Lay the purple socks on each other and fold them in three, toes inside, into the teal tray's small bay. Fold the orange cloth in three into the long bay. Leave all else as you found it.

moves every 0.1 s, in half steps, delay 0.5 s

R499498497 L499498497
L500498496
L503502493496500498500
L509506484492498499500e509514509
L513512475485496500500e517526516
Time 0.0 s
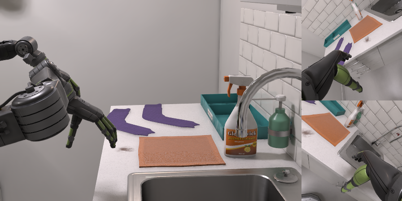C515 R460603516500600500599500515096t515488623i521606624m504606625r487607622l472604602e451558436 L417596610500600500401500486096t515512623i521394624m504394625r487393622l472396602e319561609

L520518465478496501500e523532521
L527522453473494501500e531532523
L532524442471494502500e537538525
L535524430468494503500e550542526
L539522417466494507500e558540528
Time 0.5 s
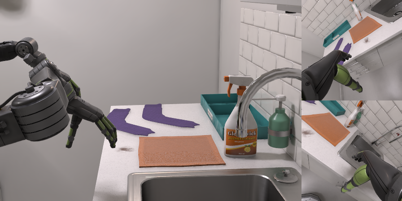C515 R460603516500600500599500515096t515488623i521606624m504606625r487607622l472604602e451558436 L418597608501600497401501485096t515512623i521394624m504394625r487393622l472396602e319562610

L540518406466496511500e568536528
L539512399467498516500e581528525
L535510388470498519500e591520521
L527508385475496522500e597514513
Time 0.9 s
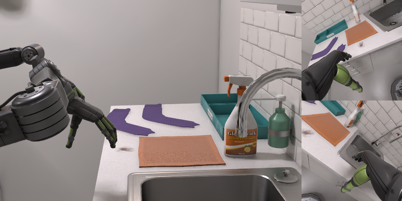C515 R460603516500600500599500515096t515488623i521606624m504606625r487607622l472604602e451558436 L424602598500597478402496482096t515512623i521394624m504394625r487393622l472396602e326570615

Re499498502 L521504384482496525500e602500506
L512502385490496526500e609482496
L504502383498492530500e614466490
L495506397506488527500e604450478
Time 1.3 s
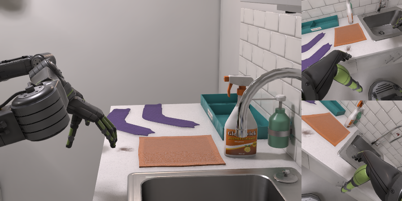C515 R460603516500600500599500515096t515488623i521606624m504606625r487607622l472604602e451558436 L433606577494588453403483481096t515512623i521394624m504394625r487393622l472396602e342577621

L488510418514486524500e590440470
L484512434521482522500e583426461
L484516451527478519500e573420454
L485518469532474512500e561416446
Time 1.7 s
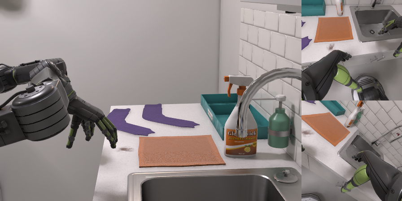C515 R460603516500600499599500515096t515488623i521606624m504606625r487607622l472604602e451557436 L437608549477577441410460482096t515512623i521394624m504394625r487393622l472396602e372575621

L489516486535470505500e547412440
L493514501535468500500e532412438
L493510515537468497500e522416435
L498504525536466492500e512422433
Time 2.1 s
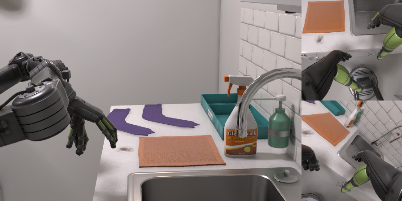C515 R460603516500600500599500515096t515488623i521606624m504606625r487607622l472604602e451557436 L435610533470578445420448469096t515512623i521394624m504394625r487393622l472396602e386564616

L501498531534468487500e504430436
L502492534531470485500e497438442
L502488534526472485500e493446447
L503488532522476486500e493456453
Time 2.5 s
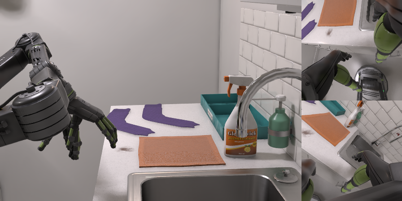C515 R460603516500600500599500515096t515488623i521606624m504606625r487607622l472604602e451557436 L433615531476589461433456441096t515512623i521394624m504394625r487393622l472396602e397545603

L503488528519482487500e493466462
L502488521514486489500e493476471
L499490513510492493500e496486480
L498494504505496498500e500494489
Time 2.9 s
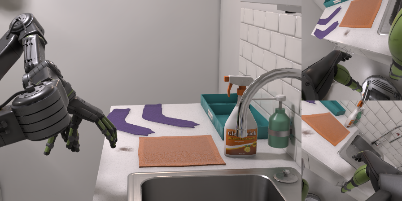C515 R460603516500600500599500515096t515488623i521606624m504606625r487607622l472604602e451557437 L434615540493598483450482415096t515512623i521394624m504394625r487393622l472396602e397527587

hold
hold
L498498499
hold
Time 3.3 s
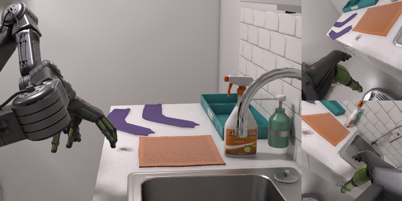C515 R460603516500600500599500515096t515488623i521606624m504606625r487607622l472604602e451557437 L435613546503600494460496408096t515512623i521394624m504394625r487393622l472396602e396521581

R500500491500504500500t500510501i500490501m500489500r500489500l500492504 Lt500490501i500510501m500511500r500511500l500508504
R503502479500510500500t500512501i500488501m500488500r500488500l500491505 Lt500489501i500512501m500512500r500512500l500509505e503506508
R506506457502518501500t500513501i500487500m500488500r500489500 L497498497t500487501i500513500m500512500r500512500e508512512
R513512431504530500500t500512500i500489500m500488500r500488500l501493503e497496453 Lt500488500i500511500m500512500r500512500l501507503e507514514
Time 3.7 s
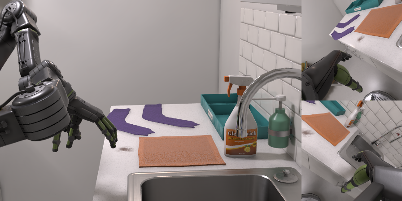C515 R460603516500600500599500515096t515488623i521606624m504606625r487607622l472604602e451557436 L435613546504600496462498408096t515512623i521394624m504394625r487393622l472396602e396521580

R517516413504542500500t500512500i500488500m500488500r500488500l501491503e490482443 Lt500488500i500512500m500512500r500512500l501509503
R516516404502546501500t500512500i500488500m500488500r500488500l500490502e483470440 L497496497501500498500t500489500i500512500m500512500r500512500l500510502
R518516401502546501500t500511500i500489500m500488500r500488500l500487501e482476437 Lt500489500i500511500m500512500r500511500l500513501
R519516403504546500500t500503500i500499500m500499500r500494500l500492500e479478438 Lt500491500i500505500m500505500r500505500l500510500
